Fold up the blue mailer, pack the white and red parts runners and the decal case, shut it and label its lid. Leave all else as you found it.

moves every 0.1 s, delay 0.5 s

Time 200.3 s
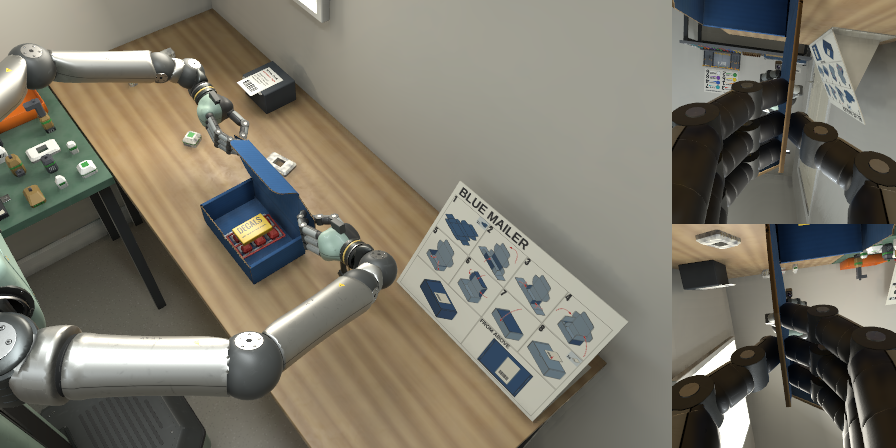C553 R485758447441531574421495439000t500492644i523505646m500506646r477507646e466705338 L440759506557531424579505561000t500509644i523495647m500495646r477494647e331706515

R492498494499519499500t500521488i500489495m500488494r500487494 L493499493501481500500t500479488i500513493m500512494r500515492
R487498492499523499500t500519490i500490496m500489495r500489495e497490456 L490499489501477500500t500481490i500512494m500511495r500514493
R487498494499524499500t500517491i500491496m500490496 L491499489501476501500t500482491i500510495m500509496r500513494e454501503
R487499496499523499500t500516492i500492497m500491496r500490496 L493498488500477501500t500483492i500509496r500512495e464499501
R486499498499523499500t500516492i500493497r500491496 L495499486500477500500t500484492i500508496m500507497r500511495
R480500499499523499500t500516492m500492497 L495500480501477500500t500484492
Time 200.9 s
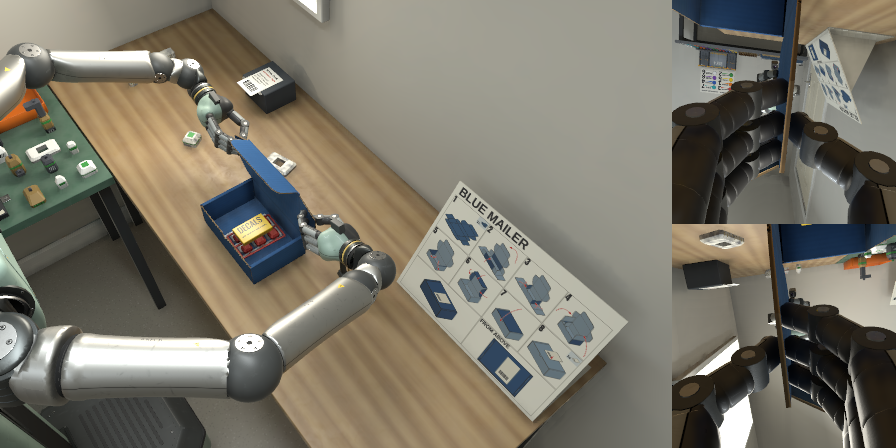C553 R485758447445531578418495443000t500492644i523506646m500506646r477507646e466704334 L440759506561532428575505566000t500509644i523495647m500495646r477494647e327706516

R474500502500523498500t500515492i500494497m500493497r500492497 L496500474502477499500t500485493i500507497r500510496
R471501505501523498500r500493497 L498502472502477498500m500506498r500509496
R473502507502522498500t500514493i500492497r500495498 L501503473502477498500i500509496r500507496
R474505508502522497500 L502505473502477497500i500511495r500506497
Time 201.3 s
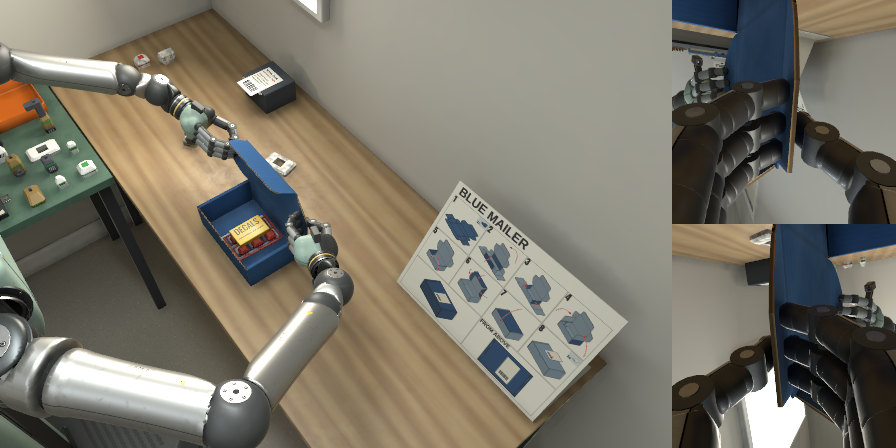C553 R481757445475533591403496475000t500491644i523505646m500506646r477507646e463700316 L437758503582533453549504587000t500510645i523496646m500495646r477495647e306706518

R475507506503520496500i500488495 L500507474502480496500t500486494m500507497
R476513499504512495500r500497499 L494513478503488495500i500514493e516525496
R477519493504504494500t500513494i500485493 L488519481505496494500t500487494i500515493m500508496r500505498e508524495
R479525490504500493500 L486524484506500493500
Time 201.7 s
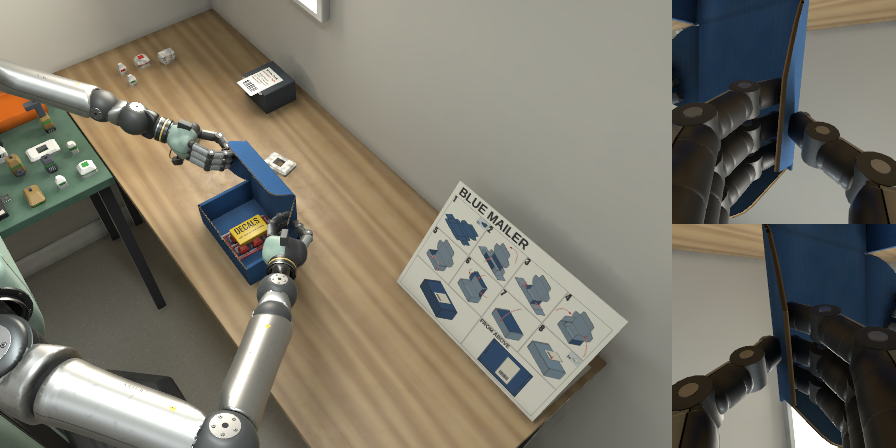C553 R473757444509533594401498510000t500491644i523507647m500506646r477505646e461702307 L435759495593533485516501599000t500510644i523493647m500495646r477497646e297708517

R482526490505498493500 L488525487506501493500t500488495i500517492
R486523493504498493500 L491522490505501495500
R489520495503499495500t500512495i500485492m500491496 L493518491504501496500
R492513498501499497500 L497511493503501498500
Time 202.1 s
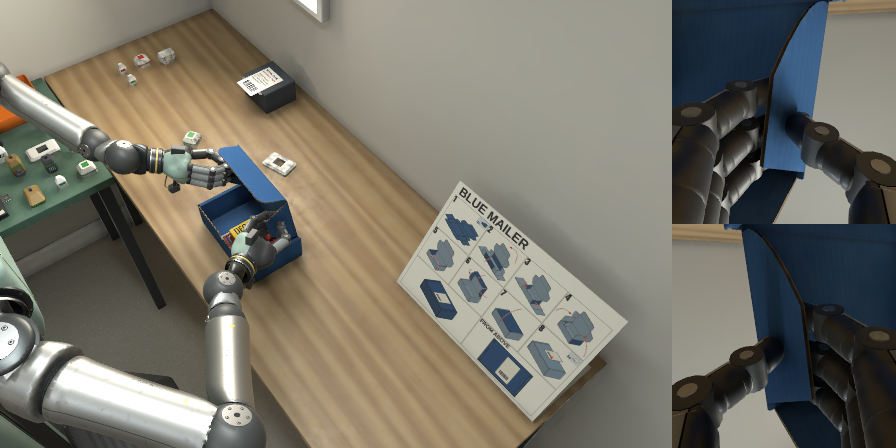C553 R465760445537527589408501538000t500491643i523510649m500507647r477504645e462710313 L434761487595527514486498599000t500509644i523490649m500493647r477497646e302717516

R494507500 Li500517491r500503498
hold
hold
Rt500506498i500492496m500495498r500499499
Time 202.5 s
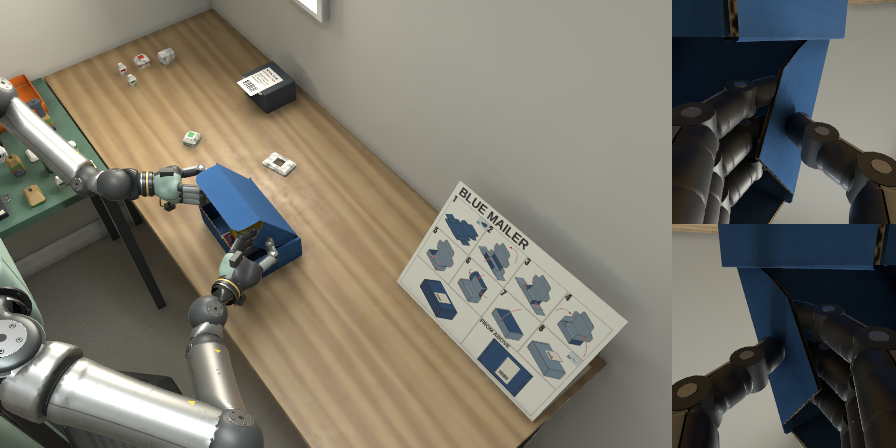C553 R459768441540517590408508539000t500492643i523510648m500507647r477505646e460722315 L427770483597517516485492599000t500509643i523490649m500494647r477497646e302728513

Rt500500499i500501500m500499500r500499500
Rt500499500m500501500r500501500
Lt500489496i500518490m500509496r500503499
Rt500500499i500500499m500501500r500502500
Rt500500499i500501500m500502500r500502500
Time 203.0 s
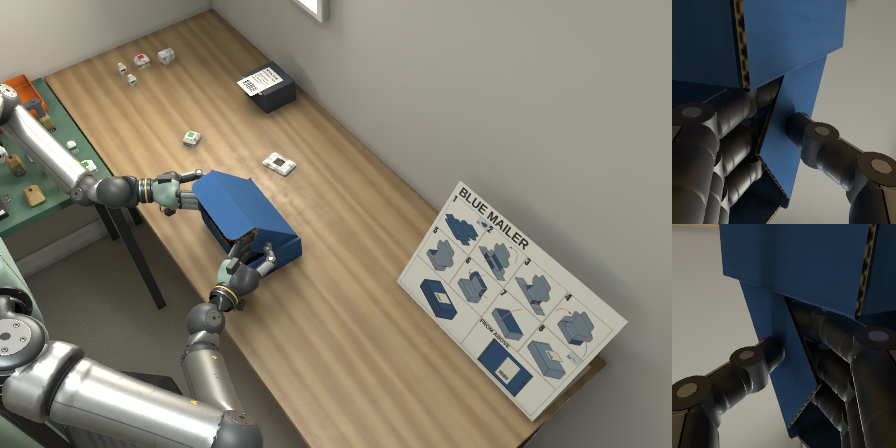C553 R459770440541514590409510540000t500492643i523509648m500507647r477505646e459725316 L426772482598514517484490598000t500509643i523490649m500494647r477497645e302731512

Rt500497500i500504499m500505500r500506500 L501500496
Rt500491500i500509498m500510499r500511500
Rt500488501i500509498m500510500r500512501
Rt500487501i500506499m500508500
